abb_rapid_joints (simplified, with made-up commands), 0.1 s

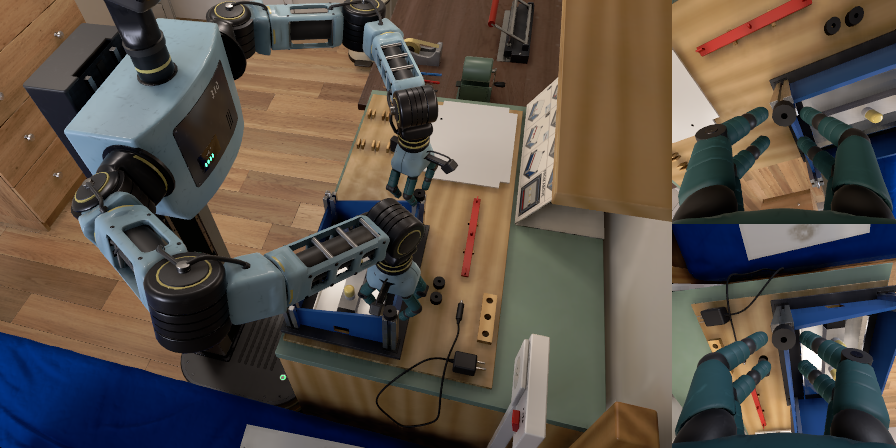R joints 109 38 -118 97 -76 73 59, 494 -171 962, 0 0 -100, -99 11 0, 32, tips 18 -24 131, 19 24 131, -19 24 131, -19 -23 131. L joints 81 32 -82 97 -98 94 -48, 477 98 962, 0 1 -100, -37 -93 -1, 32, tips 19 24 131, 19 -24 131, -19 -24 131, -19 24 131. Torso joints 715. Base. Camera 588 -615 1793, -23 56 -79, 96 27 -9
T_ROB_R: MoveAbsJ [109.3,38.3,-118.2,96.8,-76.4,72.9,59.3], v10, fine, tool0;
T_ROB_R: g_MoveTo 32.2;
T_ROB_R: Set_thumb [18.3,-24.4,131.1];
T_ROB_R: Set_index [18.6,24.0,130.8];
T_ROB_R: Set_middle [-18.6,23.9,130.8];
T_ROB_R: Set_ring [-18.6,-23.1,130.6];
T_ROB_L: MoveAbsJ [80.8,31.9,-82.2,96.7,-97.8,93.9,-47.8], v10, fine, tool0;
T_ROB_L: g_MoveTo 32.0;
T_ROB_L: Set_thumb [19.2,24.2,131.2];
T_ROB_L: Set_index [18.6,-24.0,130.9];
T_ROB_L: Set_middle [-18.6,-24.1,131.3];
T_ROB_L: Set_ring [-18.6,23.7,130.8];
Set_torso [714.9];
Set_base [0.0,0.0,0.0];

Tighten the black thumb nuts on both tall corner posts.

T_ROB_R: MoveAbsJ [108.5,40.5,-116.5,99.9,-78.3,73.9,26.0], v150, fine, tool0;
T_ROB_R: g_MoveTo 31.7;
T_ROB_R: Set_thumb [18.3,-23.9,131.0];
T_ROB_R: Set_index [18.6,23.9,130.8];
T_ROB_R: Set_middle [-18.6,23.6,130.9];
T_ROB_R: Set_ring [-18.6,-24.1,130.6];
T_ROB_L: MoveAbsJ [79.7,29.9,-81.0,95.6,-98.8,94.8,-11.5], v80, fine, tool0;
T_ROB_L: g_MoveTo 31.9;
T_ROB_L: Set_thumb [19.2,24.8,131.2];
T_ROB_L: Set_index [18.6,-23.9,130.8];
T_ROB_L: Set_ring [-18.6,23.4,130.3];
Set_base [0.0,0.1,0.0];
